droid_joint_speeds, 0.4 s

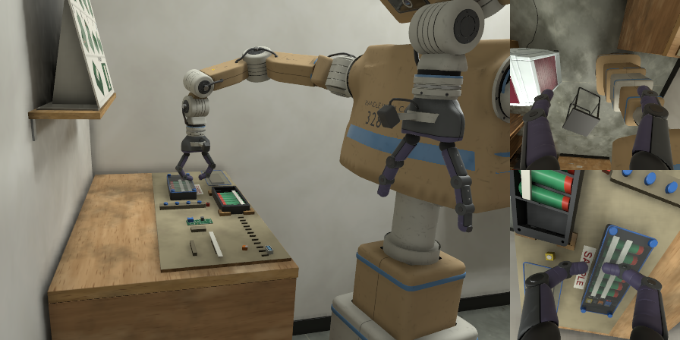R joints 108 64 -128 75 -69 13 96, 369 -556 51, 0 0 -100, 100 8 0, 19, tips 0 -18 130, 0 17 131. L joints 140 40 -112 135 -71 33 -86, 279 251 233, 0 0 -100, 0 -100 0, 126, tips 0 75 146, 0 -74 147. Torso joints 501. Base. Camera 727 650 413, -41 -88 -25, -91 41 4

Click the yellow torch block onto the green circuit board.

[-0.01, 0.00, 0.00, -0.01, 0.01, 0.01, -0.01, 0.85, 0.000, 0.000, 0.000, 0.000, 0.000, 0.000, 0.00, -0.01, 0.00, 0.00, 0.00, 0.00, 0.01, 0.00, 0.000, 0.000, 0.000, 0.000, 0.000, 0.000, 0.000, 0.019, 0.077, -0.344]
